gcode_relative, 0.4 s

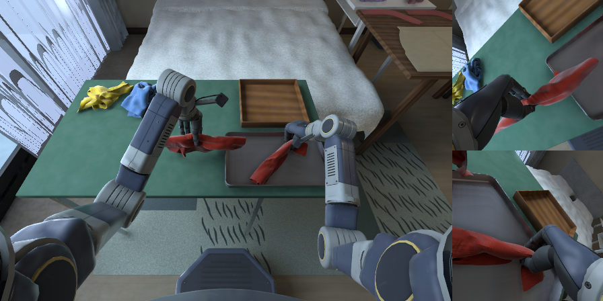R 525 -243 821, 1 0 -100, 90 43 1, 3, tips 15 32 125, 22 52 126, 4 49 125, -13 47 122, -28 49 109. L 472 95 917, -37 0 -93, -93 0 37, 0, tips 15 -35 126, 23 -51 126, 4 -50 125, -13 -48 122, -28 -49 109. Base. Head 0 57. Camera 72 -1 1452, 56 0 -83, 0 -100 0

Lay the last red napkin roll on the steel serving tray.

T1 G91 G1 X0.0 Y0.0 Z0.0 A0.0 B0.0 C0.3 S16.7
T1 M100 (thumb) 0.2 -11.0 0.8
T1 M100 (index) 0.5 16.0 1.7
T1 M100 (middle) -1.0 14.6 1.3
T1 M100 (ring) -1.0 14.3 2.1
T1 M100 (little) -4.2 12.6 3.0
